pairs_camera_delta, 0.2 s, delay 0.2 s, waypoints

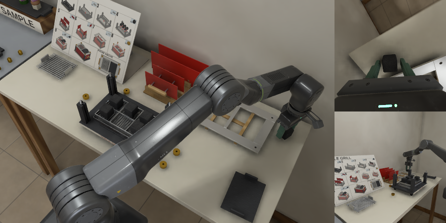R 437 72 1184, -2 62 78, -82 43 -37, 56. Base. Camera 984, 2 -63 -78

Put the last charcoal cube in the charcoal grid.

position x=+0 y=+0 z=+0 grip=-26 | base forward=+0 left=+0 turn_left=+0.0
